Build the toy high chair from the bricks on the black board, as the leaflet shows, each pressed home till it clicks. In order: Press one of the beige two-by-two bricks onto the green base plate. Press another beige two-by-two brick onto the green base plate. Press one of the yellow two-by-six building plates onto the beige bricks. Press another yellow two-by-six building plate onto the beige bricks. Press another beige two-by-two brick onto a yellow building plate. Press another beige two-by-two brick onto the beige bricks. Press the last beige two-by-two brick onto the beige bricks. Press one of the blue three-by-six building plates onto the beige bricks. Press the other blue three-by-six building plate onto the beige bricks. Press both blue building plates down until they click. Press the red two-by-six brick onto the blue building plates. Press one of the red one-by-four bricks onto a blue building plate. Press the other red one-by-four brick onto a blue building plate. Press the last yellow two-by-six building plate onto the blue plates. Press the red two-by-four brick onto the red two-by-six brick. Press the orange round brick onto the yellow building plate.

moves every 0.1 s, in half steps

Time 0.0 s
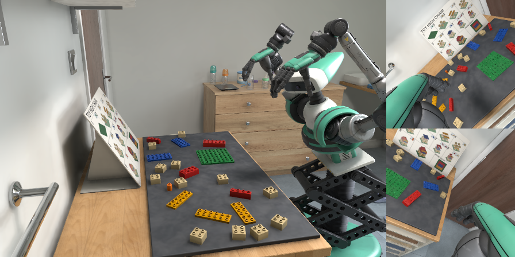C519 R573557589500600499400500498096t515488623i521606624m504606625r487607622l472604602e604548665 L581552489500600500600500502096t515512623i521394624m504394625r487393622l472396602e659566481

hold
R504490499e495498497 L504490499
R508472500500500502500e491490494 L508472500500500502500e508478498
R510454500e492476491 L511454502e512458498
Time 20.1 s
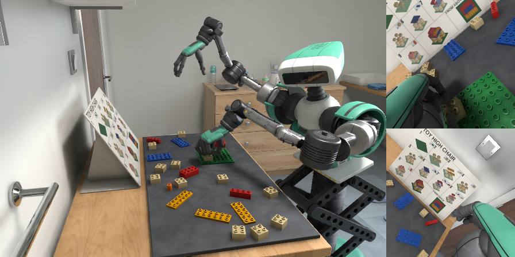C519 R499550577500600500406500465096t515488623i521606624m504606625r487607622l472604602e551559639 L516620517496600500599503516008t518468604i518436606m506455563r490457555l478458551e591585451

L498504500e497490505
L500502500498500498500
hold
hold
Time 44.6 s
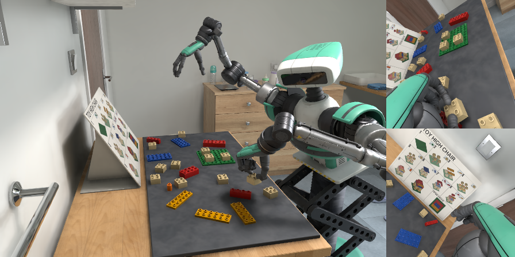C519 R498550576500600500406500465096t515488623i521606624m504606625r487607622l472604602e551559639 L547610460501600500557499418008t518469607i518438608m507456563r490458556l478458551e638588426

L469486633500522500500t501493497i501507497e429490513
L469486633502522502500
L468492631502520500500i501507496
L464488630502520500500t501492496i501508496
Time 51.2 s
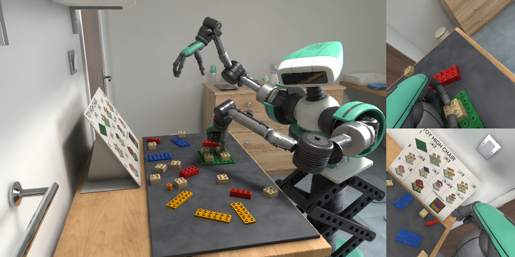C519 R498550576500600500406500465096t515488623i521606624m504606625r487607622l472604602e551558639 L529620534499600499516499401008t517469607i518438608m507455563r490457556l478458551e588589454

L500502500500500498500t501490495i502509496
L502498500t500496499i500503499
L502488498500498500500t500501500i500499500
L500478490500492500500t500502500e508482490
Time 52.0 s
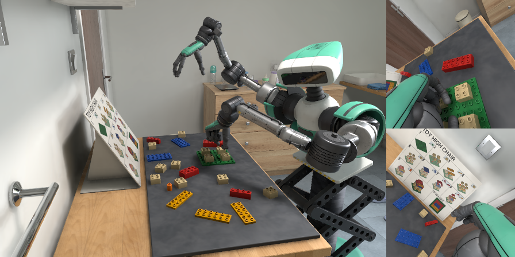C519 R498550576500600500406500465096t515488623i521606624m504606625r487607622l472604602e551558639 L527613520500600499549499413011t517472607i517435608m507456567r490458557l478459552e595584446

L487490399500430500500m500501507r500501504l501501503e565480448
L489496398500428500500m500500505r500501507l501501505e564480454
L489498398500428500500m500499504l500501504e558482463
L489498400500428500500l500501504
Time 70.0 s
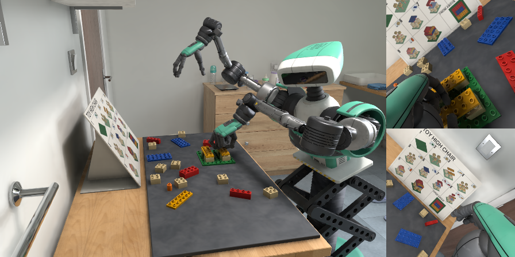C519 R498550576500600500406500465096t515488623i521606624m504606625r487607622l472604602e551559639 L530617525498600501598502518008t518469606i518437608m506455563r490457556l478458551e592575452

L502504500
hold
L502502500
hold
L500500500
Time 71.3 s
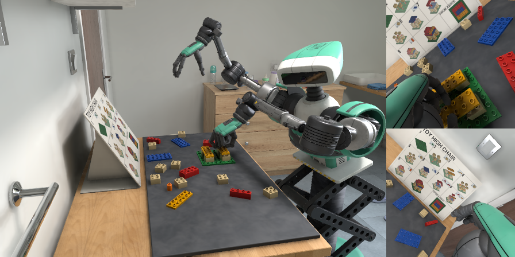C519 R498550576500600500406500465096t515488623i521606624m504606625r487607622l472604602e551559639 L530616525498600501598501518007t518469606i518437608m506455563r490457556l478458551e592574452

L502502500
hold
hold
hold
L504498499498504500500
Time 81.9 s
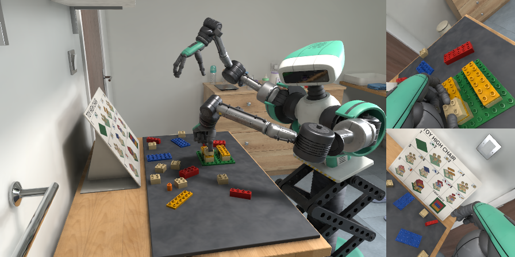C519 R498550576500600500407500465096t515488623i521606624m504606625r487607622l472604602e552558640 L516613515500600496518496402008t517469606i519437605m506455563r490458556l478458551e588581455

L502544498519502502500
L502544498508500498500
L500532500491500496500
L498518502
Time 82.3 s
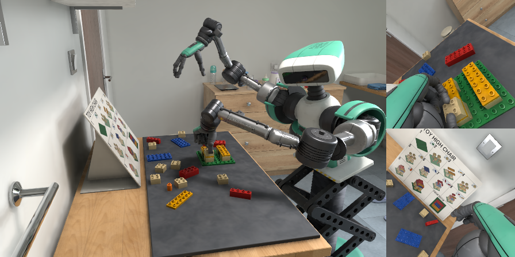C519 R498551576500600500406500465096t515488623i521606624m504606625r487607622l472604602e552559640 L516614515499600501518501402008t517468604i518436605m506455562r490458556l478458551e589584453

L500504500495502497500
L500502500
hold
hold
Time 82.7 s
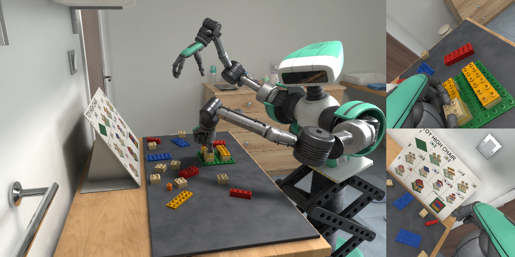C519 R497551576500600500406500465096t515488623i521606624m504606625r487607622l472604602e552559640 L516613515501600500518500402008t517469606i518437607m506455562r490458556l478458551e588584454

hold
L500502498t501491496i501509496r500499500
L500500498t500497499i500503499e502492500
L500492498t500501500i500499500r500501500
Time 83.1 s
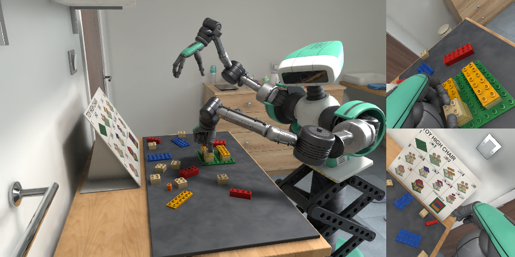C519 R497551576500600500406500465096t515488623i521606624m504606625r487607622l472604602e552558640 L516613515501600499517499402008t517469606i518437607m506455562r490457556l478458551e588583454

L501482496t500502500r500501500
L505476487t500503500i500497500
L510476467m500501502r500500502l500501501
L516486438500502500500m500501506l500501502
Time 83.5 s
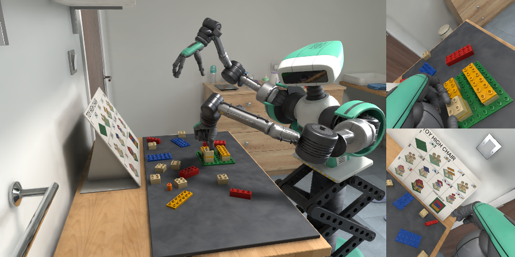C519 R497551576500600500406500465096t515488623i521606624m504606625r487607622l472604602e552558640 L517609510500600499517499402012t517472606i518434607m506456564r490459557l478458551e590581453

L524498411r500501506l501502505
L527508394500502500500m500500506r500501504l500501503e547508451
L528512390502504500500i499500500m500500506l501502505e549508453
L529520394m500500505r500500502e545512460
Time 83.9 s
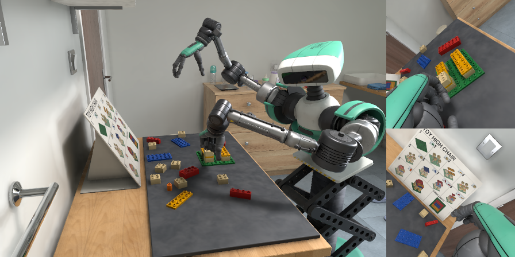C519 R498551576500600500406500465096t515488623i521606624m504606625r487607622l472604602e552558639 L522610489500600500515500401012t517472606i517434607m506457572r490460562l478461557e598583444

L527528403500504500500e538518468
L519530426r500500502l500500502e532514477
L513532454m500500501r500500502
L506522480r500500502
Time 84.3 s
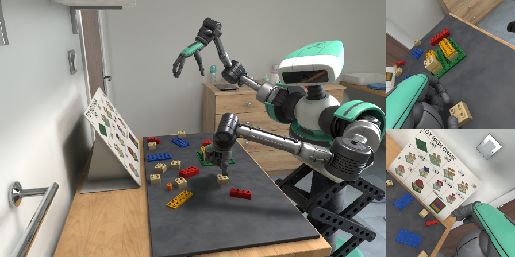C519 R498551576500600500406500465096t515488623i521606624m504606625r487607622l472604602e552558640 L526617476500600500514500401012t517472606i517434607m506457574r490460564l478461559e605586438

Lr500500502
hold
hold
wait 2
L498508502
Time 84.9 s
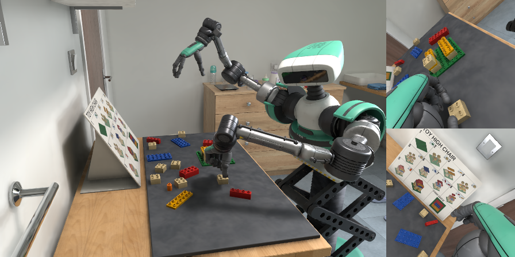C519 R497551576500600500406500465096t515488623i521606624m504606625r487607622l472604602e552558640 L526617476500600500514500401012t517472606i517434607m506457574r490460566l478461559e605586438

L498514502
L500518502500502500500
L500516500
L500512500
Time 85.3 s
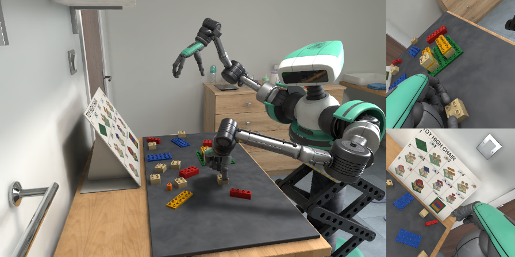C519 R497551576500600500406500465096t515488623i521606624m504606625r487607622l472604602e552558640 L526620476500600500513500401012t517472606i517434607m506457574r490460566l478461559e605588438

L500508500
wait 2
Li500499501
hold
Lt500497500i500502501
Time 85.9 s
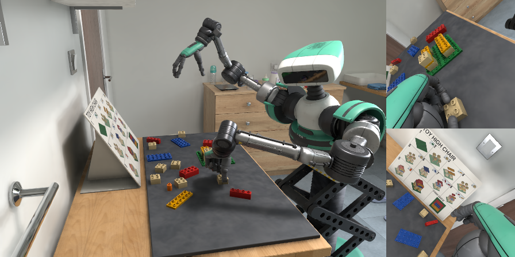C519 R497551576500600500406500465096t515488623i521606624m504606625r487607622l472604602e552558640 L526621476500600500513500401012t517472606i518434607m506457574r490460566l478461559e605588438

Lt500495500i500504500
Li500505500
L500502500i500501500
Lt501498498i501503498m500500499r500500499
Lt501494496i501507496m500500497r500500497l501500497
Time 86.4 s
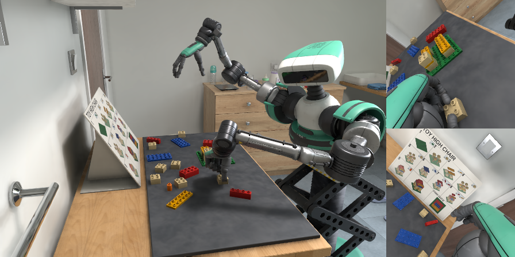C519 R498551576500600500406500465096t515488623i521606624m504606625r487607622l472604602e552558640 L526621476500600500513500401007t517469607i518436608m506457574r490460566l478461559e605588438

L500500500t501490495i502511495
L500490500t501494497i501507497m500500497r500500497
L499476504t501496499i501505499m500500497r500500497l501499497
L495458517m500500497
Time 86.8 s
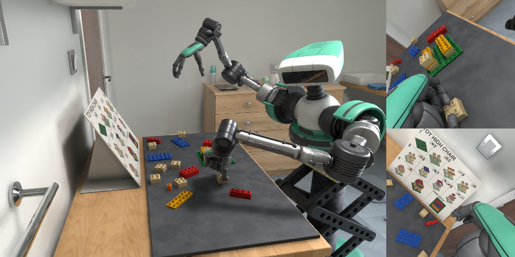C519 R497551576500600500406500465096t515488623i521606624m504606625r487607622l472604602e552558640 L526619476500600500513500401007t518469606i518437607m506456570r490460562l479461556e605588438

L493444536500498500500t500496498m500500497r500500497l500500498
L484442571m500500497r500500497l500500498e470470523
L476446601e458468535
L472458620500498498500m500500497r499499498l500499498e449472547
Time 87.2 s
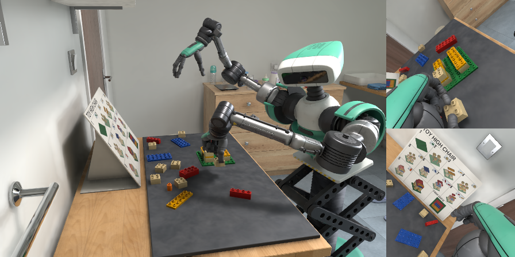C519 R498551576500600500406500465096t515488623i521606624m504606625r487607622l472604602e551559639 L523610486500600500514500401007t518469606i518437608m506456567r491460559l479460553e599582443

L471466625m500500497e446478556
L473482626500496500500t500495498m500499498r500499499e449484558
L473490624t500494497i501506497m500499498r500499499l500499499e451486561
L473504618t500492496i501507496m500499499e456492562
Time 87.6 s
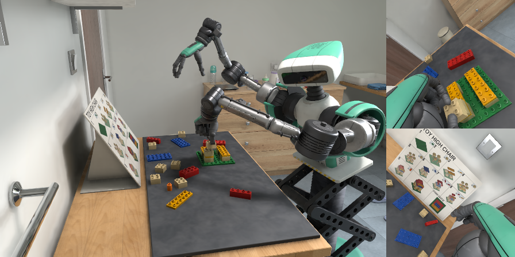C519 R498551576500600500406500465096t515488623i521606624m504606625r487607622l472604602e551559639 L517604515501600499516499401007t518469606i518437608m506456563r490459557l479459552e588578455

L475516607500498500500t500491496i501508496r500499499e462498561
L485528573t501490495i502510495r500499499e476508540
L491534537t501489495e489514517
L498524509
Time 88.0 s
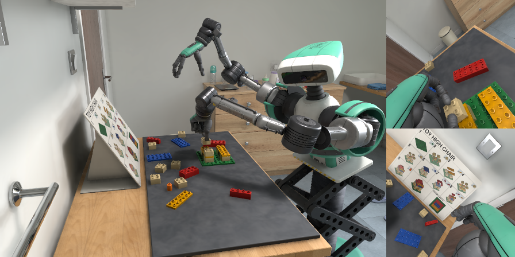C519 R497551577500600500406500465096t515488623i521606624m504606625r487607622l472604602e552558640 L513609531501600499517499401008t518469606i518437608m506455563r490458556l478458551e582579464

L500510502t500491496i501509496r499499499
Lt500495498i501506498
hold
hold
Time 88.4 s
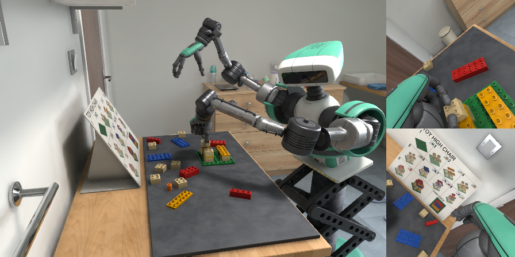C519 R497551576500600500406500465096t515488623i521606624m504606625r487607622l472604602e552559639 L513610531501600499517499401008t518469607i518438608m506455563r489457556l478458551e582580464

Lt500494497
L500502498502500502500
L499504496504504501500
L499506496504504501500
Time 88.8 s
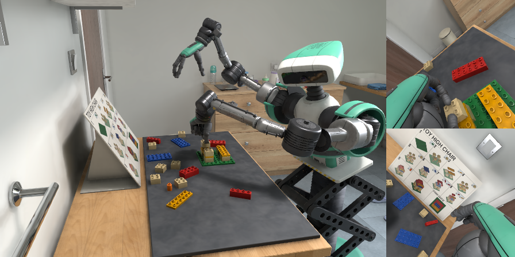C519 R497551576500600500406500465096t515488623i521606624m504606625r487607622l472604602e552559639 L513611531500600501515501401008t517469607i518438608m506455563r489457556l478458551e582580464

L500506498
L500506500
L500506500
L500512500498500500500
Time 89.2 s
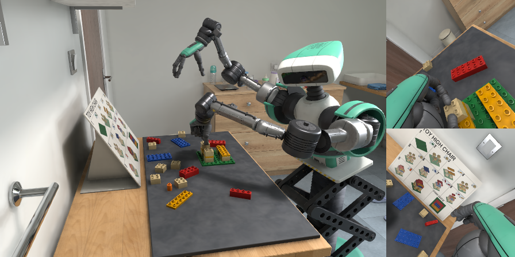C519 R497551576500600500406500465096t515488623i521606624m504606625r487607622l472604602e552559639 L513612531500600502515502401008t517469607i518438608m506455563r489457556l478458551e582582463

L500520500494500499500
L500528500491500498500i501506497
L500536500489500498500t500493497i501508496
L500536500500500500500t500492497i501509497
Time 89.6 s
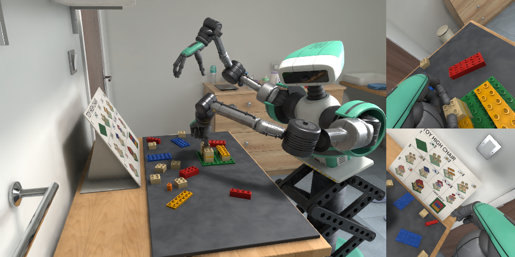C519 R498550576500600500407500465096t515488623i521606624m504606625r487607622l472604602e552558640 L513614530500600497516497401008t518469606i518437606m506455563r489457556l478458551e582581464

L502536498516502501500t501490497
L502534498516502501500t501489496i502511497
L500534500498500498500t501488496i502513496
L499526504487500497500
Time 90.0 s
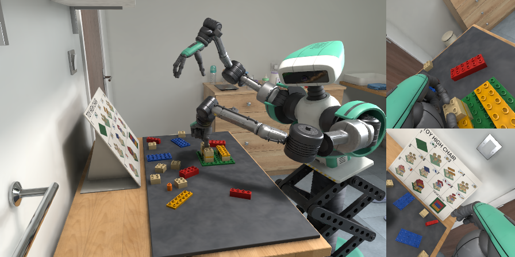C519 R498551576500600500406500465096t515488623i521606624m504606625r487607622l472604602e551559640 L513614530499600504516504401008t517468604i518436606m506455563r489457556l478458551e583584462

L501508504491502496500e496486509
L500502502
L500502500
L500502500500500500500
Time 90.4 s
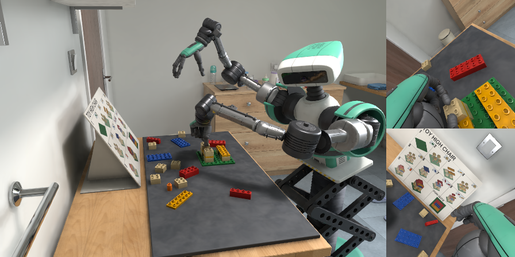C519 R497551576500600500406500465096t515488623i521606624m504606625r487607622l472604602e551559639 L513613531500600502515502401008t517469606i518438608m506455563r489457556l478458551e582582463

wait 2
L500502500t500494497i501506497
L500498500t500500499i500501500
L500490500t500501500i500499500
L500482498500498500500t500502500i500498500
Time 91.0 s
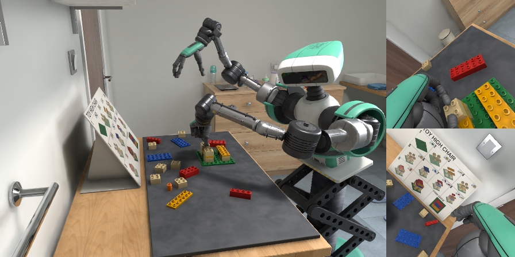C519 R497551576500600500406500465096t515488623i521606624m504606625r487607622l472604602e552559639 L513613531500600502515502401008t518470606i518438608m506455563r489457556l478458551e582582463

L490476490500484500500t500503501i500497500
L479480476500468500500t500502500m500501504r500502504l500500502
L464490463500450500500m500502507l500501503
L454500454498436500500m500501508r500502507l501503504e517480476
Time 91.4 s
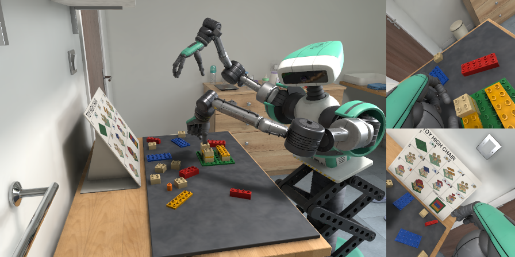C519 R498551576500600500406500465096t515488623i521606624m504606625r487607622l472604602e552559639 L508609526500600502535501406011t517472606i518435608m506457567r490459558l478459553e584579461

L449506449498428500500m500500506l501502505e521476475
L451510449500428500500m500499504r500500504l500500503e515478483
L451514449500428500500m500500503l500500503e512480489
L449516449498428500500m500500502r500500502e508478498
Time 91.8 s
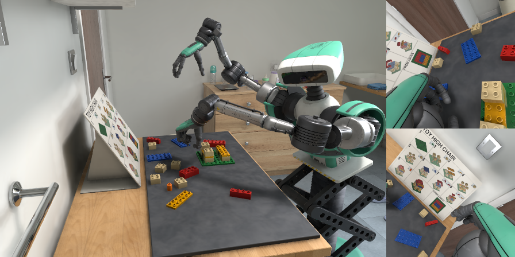C519 R497551576500600500406500465096t515488623i521606624m504606625r487607622l472604602e552558639 L498611516500600501576500435011t518472606i518435608m506456573r490459564l478460558e587575457

L449518449498428500500e500478508
L449520451500430500500r500500502l501500501e495482515
L457522458500440500500e492484520
L469522468498452500500e488492521
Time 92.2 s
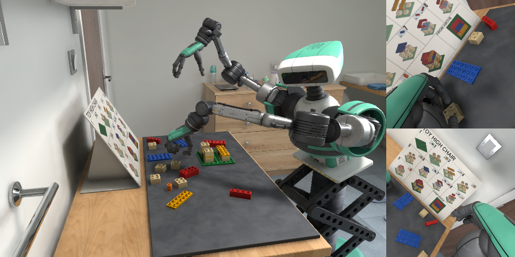C519 R497551576500600500406500465096t515488623i521606624m504606625r487607622l472604602e552559639 L488615506500600501597500477011t518472606i518435608m506457574r490459566l479461559e586571460

L482514481498472500500
hold
hold
hold
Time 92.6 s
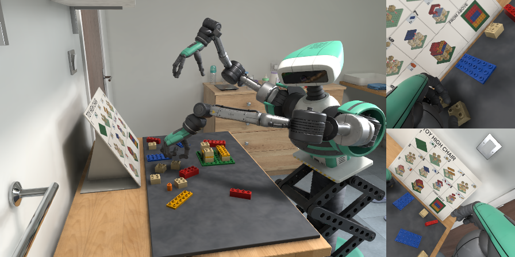C519 R497551576500600500406500465096t515488623i521606624m504606625r487607622l472604602e552558640 L485617504500600500599500490011t518472606i518435608m506457574r490459566l479461559e585571462

L502508498
L502516498
L502520498
L500518500
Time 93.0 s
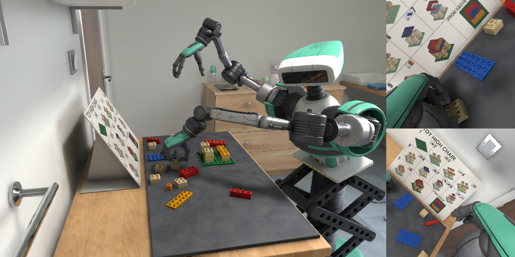C519 R497551576500600500406500465096t515488623i521606624m504606625r487607622l472604602e552558640 L486620503500600500599500490011t518472606i518435608m506457574r490459566l479461559e585572461

L500514500
L500508502
hold
hold
Lt500495500i500505500
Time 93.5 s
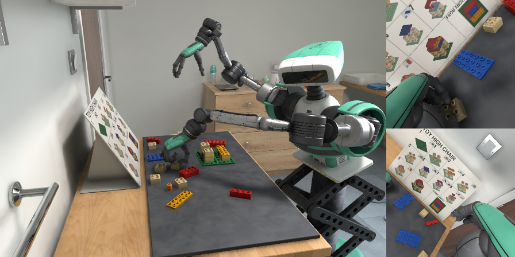C519 R497551576500600500406500465096t515488623i521606624m504606625r487607622l472604602e552558640 L485621503500600500599500490011t518472606i518435608m506457574r490459566l479461559e585573461

hold
Li500505500
Lt500500499i500501499
Lt501495497i501506497m500500498r500500498l500500499
Lt501491495i502510495m500500497r500500497l501500497
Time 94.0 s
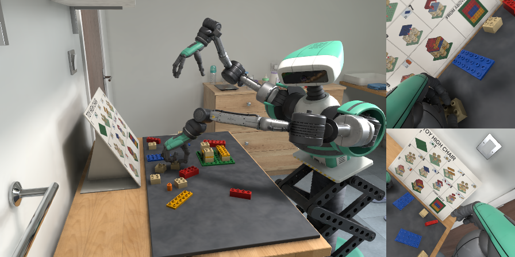C519 R497551576500600500406500465096t515488623i521606624m504606625r487607622l472604602e552559640 L485621503500600500599500490008t517470606i518437607m506457574r490459566l479461559e585573461

L502496500t501489495i502511495m500500497
L502484500t501488495i502512495m500500497r500500497l501499497
L511462504500498500500m500500497r500500497
L531440510500494500500m500500497l500500498
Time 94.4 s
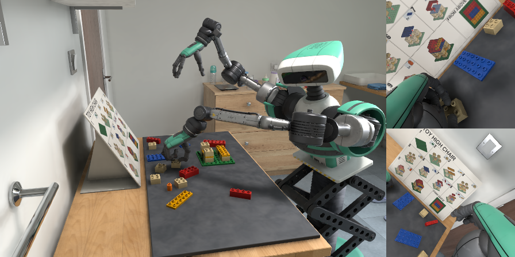C519 R497551576500600500406500465096t515488623i521606624m504606625r487607622l472604602e552559640 L486618503500600500600500490007t517469607i518438608m506457570r490459562l479460555e586572461

L561432520500488500500m500500497r500500497l500500498e534446477
L594436529500484500500
L620452536500480498500m500500497r500499497l500499498
L631466540502478498500e556450466
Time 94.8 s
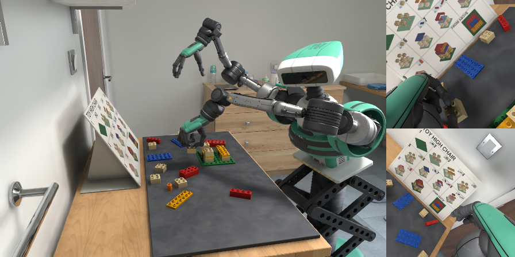C519 R497551576500600500406500465096t515488623i521606624m504606625r487607622l472604602e551559639 L503606509499600500600501501007t517469607i518438608m507456566r490459559l479460553e594561454

L631484542502478498500
L629500541502478498500m500499498r500499498l500499498
L603520534502482498500
L563534519500490498500e511492496
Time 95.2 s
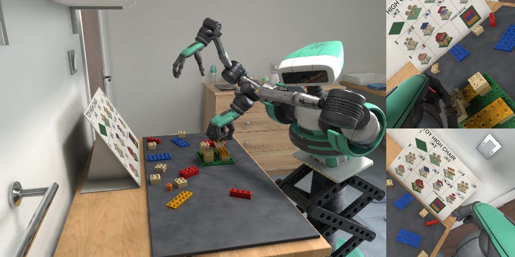C519 R498551576500600500406500465096t515488623i521606624m504606625r487607622l472604602e552559639 L528605517499600501599501515007t517469607i518438608m507456564r490458556l478459551e603555450

L528534508500496498500
L509518502500498498500
hold
hold
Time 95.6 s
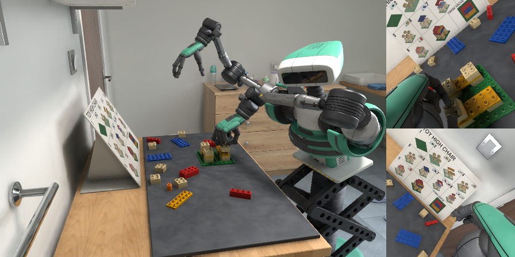C519 R497551576500600500406500465096t515488623i521606624m504606625r487607622l472604602e551559639 L531610518499600501598500518008t517469607i518438608m507455563r490458556l478458551e603555450

hold
L500504500
L500508498498500498500
L502510498
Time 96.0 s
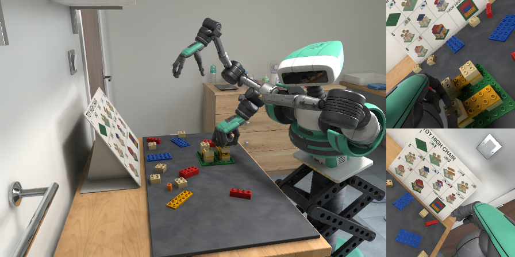C519 R497551576500600500406500465096t515488623i521606624m504606625r487607622l472604602e552559639 L531611517500600500598500518008t517469607i518438608m507455563r490458556l478458551e603555450

L502506500
L502506500
L500506500
L500516500502500498500
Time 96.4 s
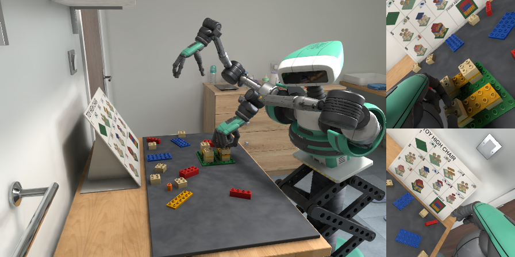C519 R497551576500600500406500465096t515488623i521606624m504606625r487607622l472604602e552559639 L532612517500600500598500518008t517469607i518438608m507455563r490458556l478458551e602555450

L500524500503500493500
L498532498502502489500
L498536500
L500538500497500507500
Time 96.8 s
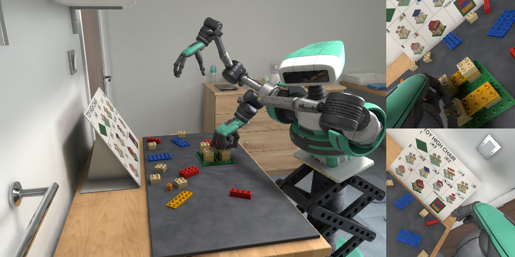C519 R499550576500600500407500465096t515488623i521606624m504606625r487607622l472604602e552558639 L532613517502600501598498517008t518470606i518438606m507455563r490458556l478458551e602557449

L502538502495500517500
L502536500497500507500e500502500
L498532500500500488500
L496518499
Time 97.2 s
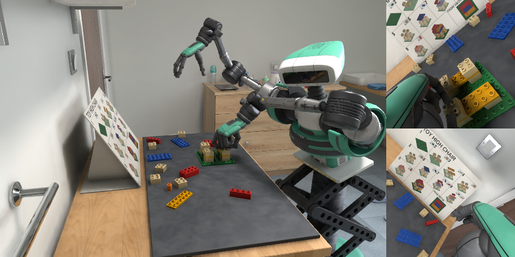C519 R498551576500600500406500465096t515488623i521606624m504606625r487607622l472604602e551559639 L532614517497600500598503518008t517469605i518437606m507455563r490458556l478458551e603556449

L498504500
L498502500500500498500
hold
hold
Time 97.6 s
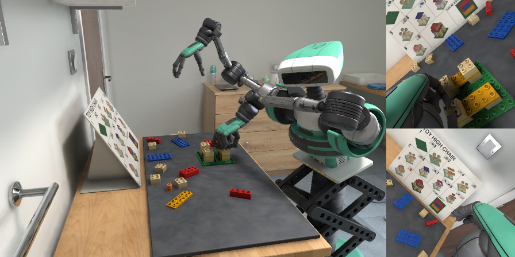C519 R498551576500600500406500465096t515488623i521606624m504606625r487607622l472604602e551559639 L532613517500600500598500518008t517469607i518438608m507455563r490458556l478458551e602556449

hold
L500502500t501491496i502509496r500499500
L500498500t500497499i500503499
L500490500t500501500i500499500r500501500
L498482498t500502500r500501500
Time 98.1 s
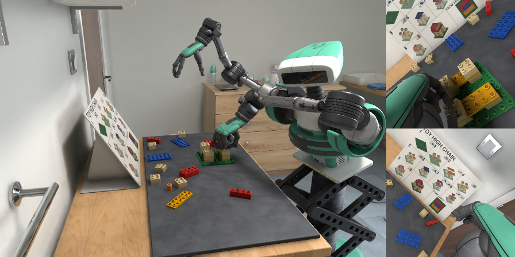C519 R497551576500600500406500465096t515488623i521606624m504606625r487607622l472604602e551559639 L532613517500600500598500518008t517470607i518438608m507455563r490458556l478458551e603556449

L491474488500498500500t500503500i500498499
L480472473500494500500t500502500i500497500m500501503r500501502l500501501
L460476447500488500500m500500506r500502503l501502505e507496496
L441482424498482500500m500501507r500501506l500501504
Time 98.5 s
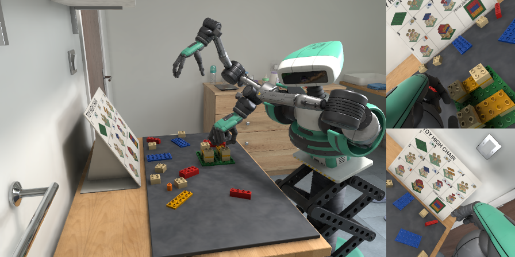C519 R498551576500600500406500465096t515488623i521606624m504606625r487607622l472604602e551559639 L527607512500600500598500522012t517472607i518435608m507456566r490460558l478460552e604555449

L432486410500478500500m500500506l500501503
L431492406500478500500m500500505r500500503l501501504
L431494406500478500500r500500502l501501504e490510502
L431496406498478502500r500500502e485508507
